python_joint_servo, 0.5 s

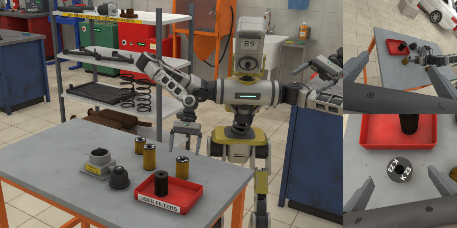R joints -22 123 18 139 -112 55 87, 401 -282 113, 54 -9 -83, -17 -98 0, 100. L joints 83 53 -23 106 -70 84 22, 407 172 428, 43 -81 -41, -75 -57 34, 110. Torso joints 372. Base. Camera 1784 -239 815, -93 -6 -36, -7 100 1
right.servo_j([-0.379, 2.150, 0.309, 2.430, -1.963, 0.954, 1.526])
right.gripper.move(0.100)
left.servo_j([1.450, 0.921, -0.396, 1.854, -1.226, 1.464, 0.389])
left.gripper.move(0.110)
torso.move(0.372)
base.move(0.000, 0.000, 0.000)

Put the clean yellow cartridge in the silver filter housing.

right.servo_j([-0.629, 2.181, 0.350, 2.335, -2.164, 0.885, 1.641])
